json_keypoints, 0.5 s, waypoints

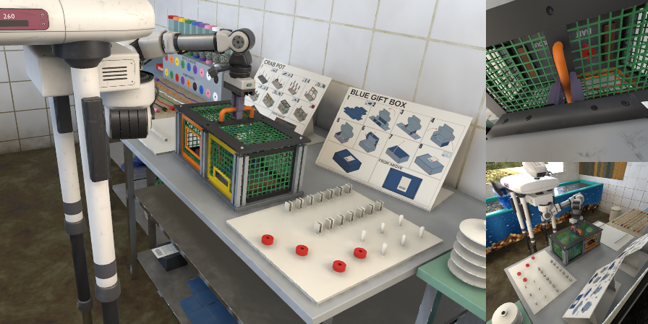R 609 67 1007, 0 1 -100, 3 100 1, 13. Base. Camera -86 -980 1405, 52 75 -41, 83 -55 6
{"arm": {"points": [609.1, 65.3, 1127.3, 608.7, 49.9, 1007.1, 609.8, 83.3, 1007.5]}, "base": [0.0, 0.0, 0.000]}

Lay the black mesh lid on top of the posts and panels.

{"arm": {"points": [608.4, 65.0, 1114.1, 608.1, 37.6, 993.8, 610.0, 95.1, 994.5]}}
